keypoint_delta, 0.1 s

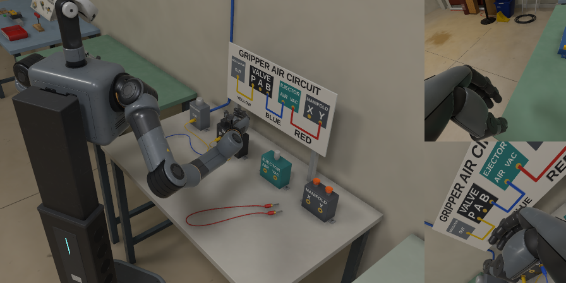R 82 901 1469, -43 0 90, 88 20 42, 26, tips 17 25 123, 25 68 125, 6 68 124, -13 40 67. L -586 1020 1822, 14 91 38, 99 -13 -5, 26, tips 17 -26 123, 25 -68 125, 6 -69 124, -13 -40 67. Base. Camera 2059, 0 58 82, 100 -1 0

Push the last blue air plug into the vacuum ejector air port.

R497506518496506498505503502t500499500i500500500m500500500r500500499 L500500500496501500505500500t500500500i500499500m500500500r500500500 B500500500
